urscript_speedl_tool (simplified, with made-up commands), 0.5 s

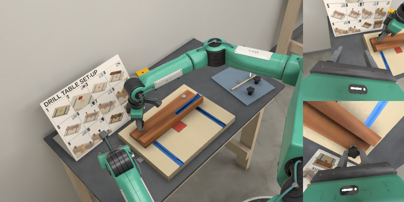R -128 1093 925, 0 100 1, -7 1 -100, 37. L -220 995 706, -30 67 68, 92 2 38, 70. Base. Camera 2013, -5 72 69, 100 7 0

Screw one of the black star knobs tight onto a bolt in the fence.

right: speedl(in_tool([-0.001, 0.001, 0.007, 0.00, 0.00, 0.00]), a=5)
right: rq_move(192)
left: speedl(in_tool([0.000, 0.000, 0.000, 0.00, 0.00, 0.00]), a=5)
left: rq_move(93)
set_base([0.000, 0.000, 0.000])
